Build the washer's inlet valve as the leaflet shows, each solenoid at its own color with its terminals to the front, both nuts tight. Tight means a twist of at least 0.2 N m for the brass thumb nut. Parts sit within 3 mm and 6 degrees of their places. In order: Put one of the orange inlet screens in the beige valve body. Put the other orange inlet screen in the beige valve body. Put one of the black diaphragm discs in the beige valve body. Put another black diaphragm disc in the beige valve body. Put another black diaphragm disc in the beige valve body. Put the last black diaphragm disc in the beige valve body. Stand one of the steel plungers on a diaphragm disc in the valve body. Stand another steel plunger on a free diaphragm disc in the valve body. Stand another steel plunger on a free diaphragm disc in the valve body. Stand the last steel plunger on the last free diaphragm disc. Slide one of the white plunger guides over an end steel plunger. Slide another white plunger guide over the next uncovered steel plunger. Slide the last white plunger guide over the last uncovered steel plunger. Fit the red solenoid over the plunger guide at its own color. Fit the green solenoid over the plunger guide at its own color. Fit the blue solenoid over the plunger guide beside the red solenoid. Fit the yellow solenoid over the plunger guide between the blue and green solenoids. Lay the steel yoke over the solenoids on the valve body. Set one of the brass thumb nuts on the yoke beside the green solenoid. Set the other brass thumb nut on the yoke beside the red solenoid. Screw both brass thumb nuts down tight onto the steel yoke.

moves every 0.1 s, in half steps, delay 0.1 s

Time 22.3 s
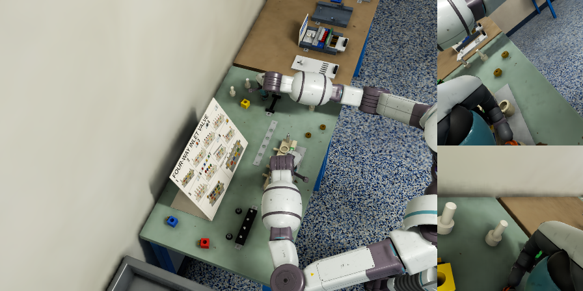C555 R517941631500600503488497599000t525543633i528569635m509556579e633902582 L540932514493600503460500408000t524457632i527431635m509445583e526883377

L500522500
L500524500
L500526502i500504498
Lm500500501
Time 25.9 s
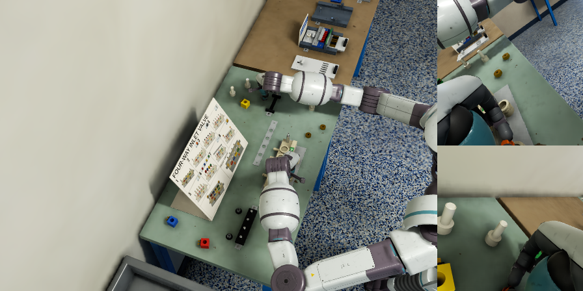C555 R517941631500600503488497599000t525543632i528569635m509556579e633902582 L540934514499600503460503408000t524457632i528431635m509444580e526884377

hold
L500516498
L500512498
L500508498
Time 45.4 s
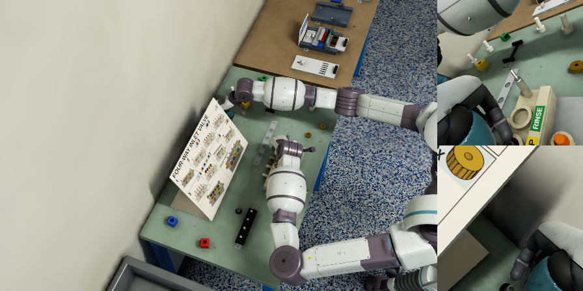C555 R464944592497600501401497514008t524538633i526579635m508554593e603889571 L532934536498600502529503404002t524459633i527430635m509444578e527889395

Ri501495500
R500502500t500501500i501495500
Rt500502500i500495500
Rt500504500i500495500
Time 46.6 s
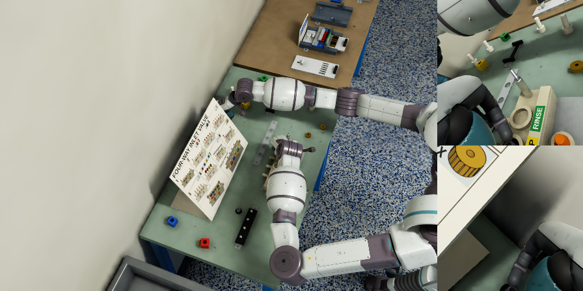C555 R465944592497600501401497514001t524541633i527571635m508554588e603889571 L532934536498600502529503404002t524459633i527430635m509444578e527889395

R500484500m500500497
R504468499m500501498 Lt500502500i500499500
R519448494500496500500 Lt500502500i500498500
R538438487500492500500e542492542 Lt500503500i499496500m500500502
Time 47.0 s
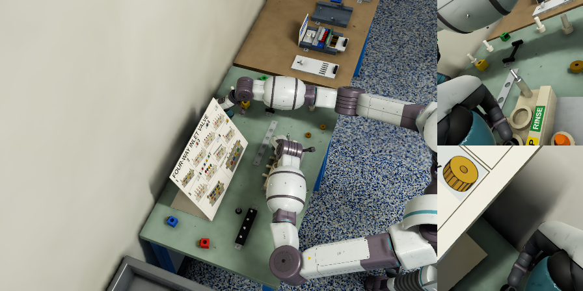C555 R465939592497600501401497514001t524541633i527570636m508554584e606888573 L532934536498600502529503404004t524461633i527429635m509444578e527889395

R563438479500488500500 Lt500505500i499491500m500501507
R582446473498486498500t501504498i501496498m500500499 L502496502t500499500i499497500
R593460468498484498500m500501498 L500484500t500501500i499496500m500500507e494486501
R597466465498482498500t501505498i501495498m500501497 L498470498500502500500t500503500i499496500m500500507e489478498
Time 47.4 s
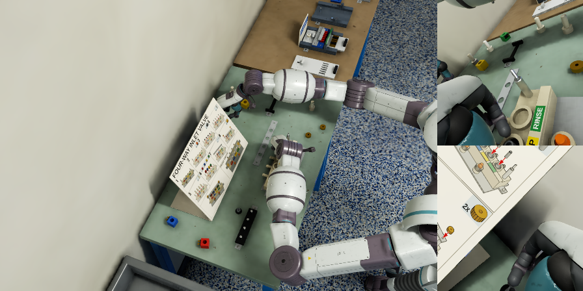C555 R479927587497600501400497505001t524541633i527570636m508555583e621889584 L532933536498600502529503404009t524463633i526423635m509446585e526888395

R598472461498482498500t500506498m500501497 L489450488500504500500t500503500m500500507e486468491
R599478457497482497500i501494497 L481438478500508500500t500501500i500497500e485462479
R596478453499482496500m500500498 L464438461500510498500i500499500
R595476447500482498500 L453452445500512498500
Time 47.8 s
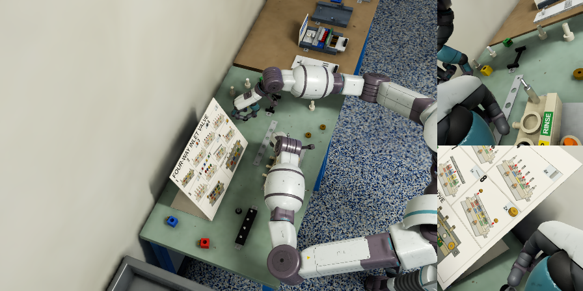C555 R499921580497600501400497493002t524541634i527570636m508556580e639890592 L529923533498600502525503403013t524465633i526418635m509446592e523880391

R590478438498482498500t501506497 L438472428500514498500
R585478433497482497500 L430484420500518500500
R578476429497482497500e550486521 L425498415500518498500e502476420
R573478424499482496500 L423508415500518498500e507480424
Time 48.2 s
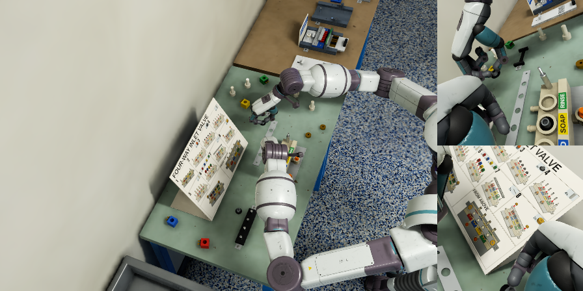C555 R517916567497600501402497481001t524541634i527570636m508556579e652889597 L516917518498600503514503401013t524465633i526418635m509445593e523875375

R568490421499482496500 L423516413500518498500e511486432
R562502422498482498500 L425520415500518498500
R551524435498484498500 L427526416500516498500
R540542450498488498500 L428528418498516500500
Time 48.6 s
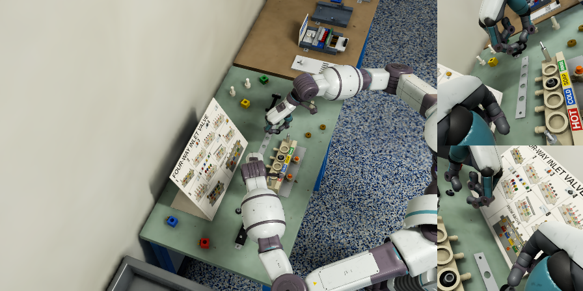C555 R531915551497600501405497469001t524541634i527570636m508556579e660888599 L501920501500600503501503400013t524465633i526418635m509445593e526874362

R527562465498490498500 L430534418498518500500
R517570478500492498500t500504498i500496498 L431540422498518500500
R508560490t500503499i500497499m500500501 L440548434500514500500e510508479
R502540498m500500503 L455552447500510498500
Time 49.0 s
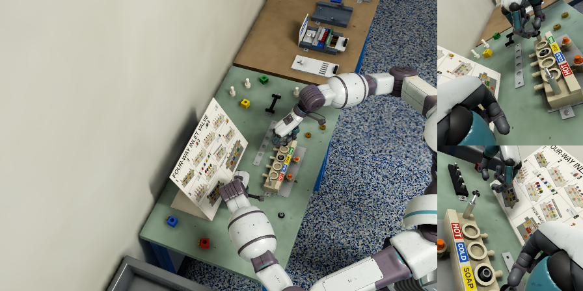C555 R536927545498600501407498463002t524541634i527570636m508556579e664893597 L486927484500600503489503401013t524465633i526418635m509445593e529876355

R500522500m500499503 L472546467498506500500
Rm500499503 L486536485
L497522497
hold
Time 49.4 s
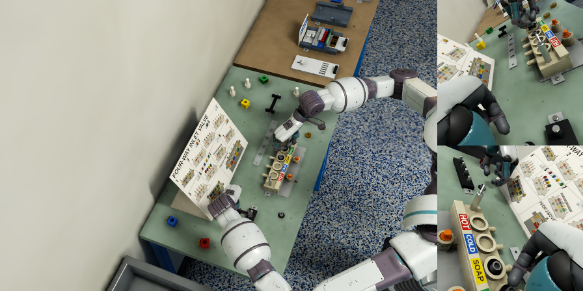C555 R536931545498600501407498463001t524541634i527570636m508555582e665894597 L480936478500600503485503401013t524465633i526418635m509445593e530878355

L500500500500500500500
hold
hold
R498502502494500501500 L504504501
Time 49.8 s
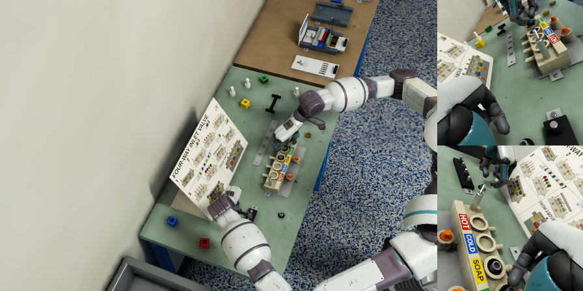C555 R536931545498600501407498463001t524541634i527570636m508554583e665894597 L480937478500600503485503401013t524465633i526418635m509445593e530878355

R497504505492500502500 L509508502
R497504505494500501500 L513512501
R500504502 L512514499
R500506500 L510518498
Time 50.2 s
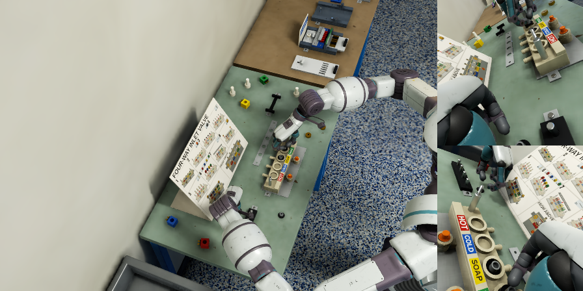C555 R535931545497600497407496463001t524541634i527570636m508554583e666894597 L482938478500600503485503401013t524465633i526418635m509445593e530879354

R500506500 L508518498
R500506500 L506514501
R500506500 L502512502t500498500i500502500
R500510500 Lt500495500i500505500
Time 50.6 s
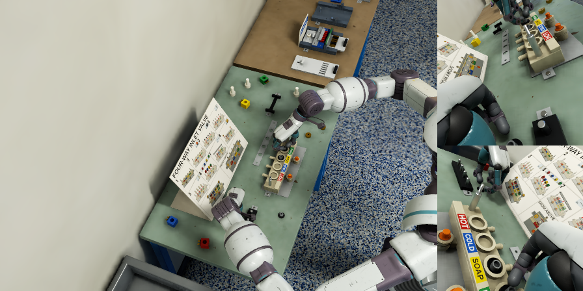C555 R535933545497600497407496463001t524541634i527570636m508554583e666895596 L484942478500600503485503401013t524465633i526418635m509445593e531880354

R500510500 L500504500
R500510500 Li501505500
R500506500 Li501505500
R500504500 Lt500499500i501505500
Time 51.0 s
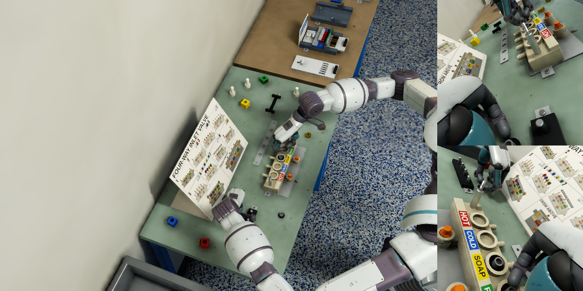C555 R535935545497600497407496463001t524541634i527570636m508554583e666895596 L484942478500600503485503401005t524460633i527424635m509445593e531881354

Lt500498500i500505500
Ri500497498m500500501 Lt500496500i500505500
Rt500504498i501496497m500501500 Lt500496500i500505500
Rm500501499 Lt500500499i500501499
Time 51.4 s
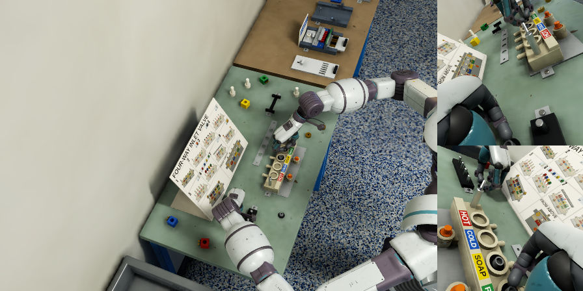C555 R535935545497600497407496463001t524541634i527570636m508554583e666895596 L484942478500600503485503401001t524459634i527429636m509445593e531881354

Rt500505498i501495497m500501497 Lt501498498i501503497m500500498
Rt500503499i500497498 Lt501497498m500501496
Ri501496498m500500499 Lt501495498i501504498
Ri501497498 Lt500496499i500503499m500500496
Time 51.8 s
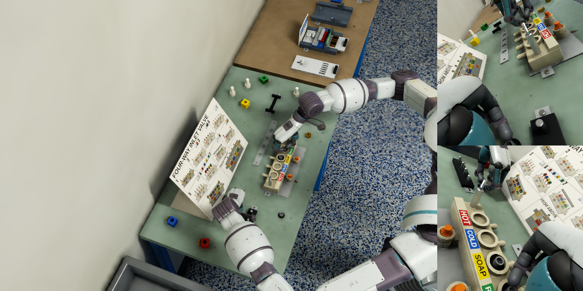C555 R535935545497600497407496463002t524541633i527571636m508556581e666895596 L484942478500600503485503401001t524459633i527430635m509446590e531881354

R500500500t500501500i500499500 Lt500497499m500500496
R500498500t500499500i499500500
Ri500501500 Lm500499497
Rt500498500 L500500500m500499498
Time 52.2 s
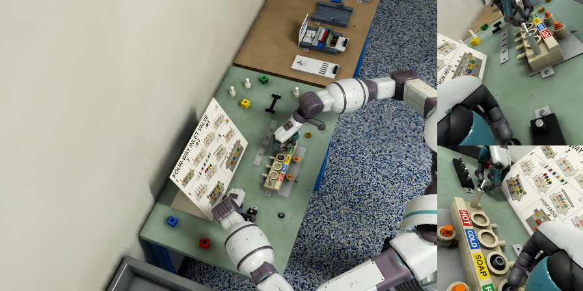C555 R536935545497600497407496463002t524541633i527571636m508556581e666895596 L484942478500600503485503401001t524459633i527430635m509446585e531881354

Rt500496500i499506500m500499505 L501488504
Rt500494500i499508500m500500507 L503474512
Rt500496500m500500508 L512462532500496500500e489482513
R500498500t500499500m500500507 L521464555500492500500e483484526
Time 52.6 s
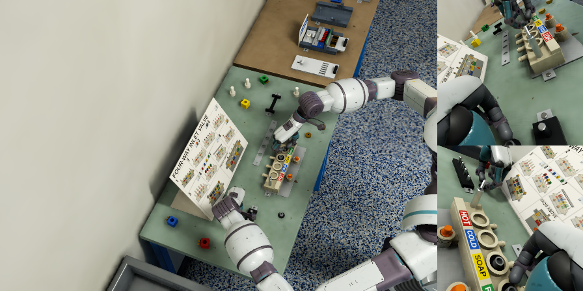C555 R535934545497600497407496463010t524536633i526578636m508555586e666895596 L484939480500600503485503401001t524459633i527430635m509445584e530879355

R500484500t500501500 L528470578500488500500e481492541
R499468504500504498500 L534474593500484500500e482498553
R495444515500512500500m500500501 L539478600500484500500e481498562
R494430528502520500500t500499500i499502500m500500501 L542478601500484502500t500496499
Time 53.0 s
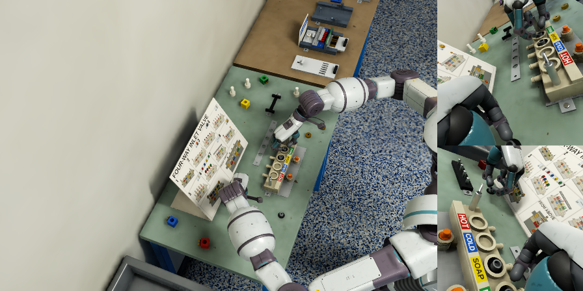C555 R535930546498600497406497465010t524536633i526579636m508555592e665893597 L491933496500600502495502400001t524459633i527430635m509445584e526877365

R493430549502526498500t500498500 L549484597500484500500m500500499
R487438569502530498500 L554482594500482502500t501495498i501504498m500500498
R484452590502532498500 L564482584500482502500t501496498m500500497
R482466599502532498500 L578482570502484502500i501503499m500500499e494502545
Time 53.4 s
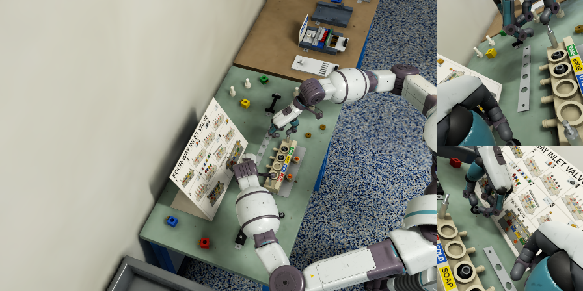C555 R533916557498600498401498483013t524535633i526581636m508555593e664888600 L501929516500600502507502400001t524459633i527430635m509445582e524879379

R481478597504530499500 L588482545502486500500
R483488586504524499500 L592486524500486500500i500504498
R488496562502516500500 L582496510500488500500t500495498i500505497m500500498
R491498543502508500500 L565506506m500499498
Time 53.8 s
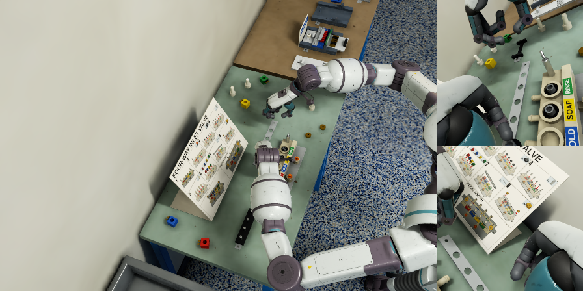C555 R529912576500600499400500503013t524535633i526581636m508555593e664885601 L519926524499600502517502402001t524459633i527430636m509445582e524880383

R495500522 L540518503500498500500t500494498i501506497m500499498
R498500509 L519524502
L506518501t501496498i501504498m500500499
Lt501497499i501503499m500501501
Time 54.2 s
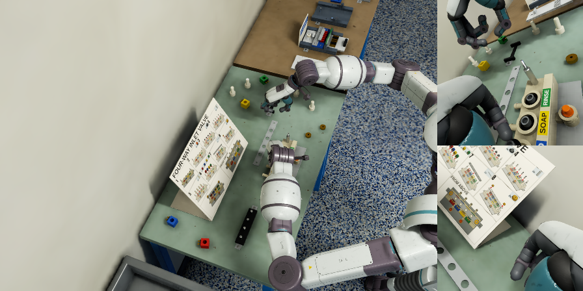C555 R529912581500600500400500505013t524535633i526581636m508555593e664885601 L527929525499600502519502402001t524459634i527430636m509444579e525884384

Lm500501502
Li500503499m500501503
L500502500500500498500m500500503
L498504498501498494500
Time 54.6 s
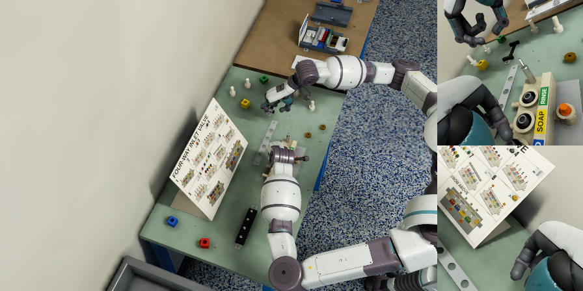C555 R529912580500600500400500505013t524535633i526581636m508555593e664885601 L527929525499600502519502402001t524459634i527430636m509445582e525883384

L498504498499498488500
L496506499498500484500
L496504501501500485500e498496502
L498506500500500492500
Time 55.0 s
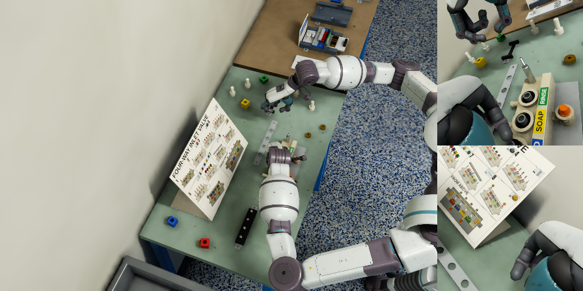C555 R529912580500600500400500505013t524535633i526581636m508555593e664885601 L526931525508600501520499402001t524459634i527430636m509445583e525884384

L500504500501500496500
R500500500 L502506500
L500506500500500500500
L498506500
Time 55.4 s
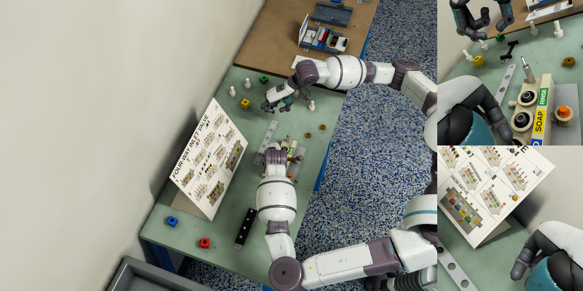C555 R529912580500600500400500505013t524535633i526581636m508555593e664885601 L527932525511599502520499402001t524459634i527430636m509445583e525884383

L500508500
L500510500t500496498
L500512500t500497498
L500510500
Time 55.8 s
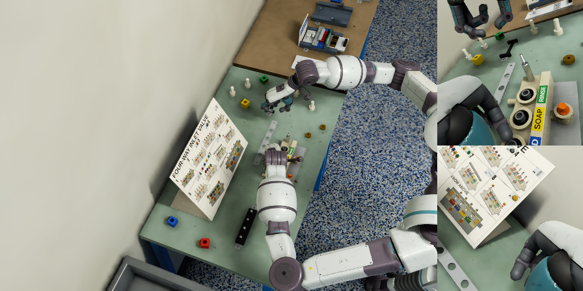C555 R529912580500600500400500505013t524535633i526581636m508555593e664885601 L527933525511599501520499402001t524459634i527430636m509445583e526885383

L502508500
Lt500496498
Lt501495498m500500499
Li501503498m500500498
